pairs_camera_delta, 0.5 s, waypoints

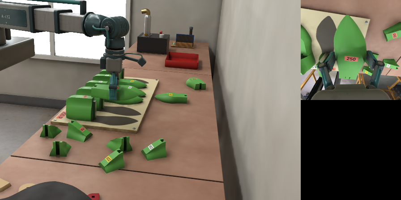R -126 -21 1169, -6 94 33, 3 34 -94, 82. Camera 493, 5 -94 -33

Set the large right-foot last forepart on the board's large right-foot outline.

position x=-4 y=+39 z=+15 grip=-10
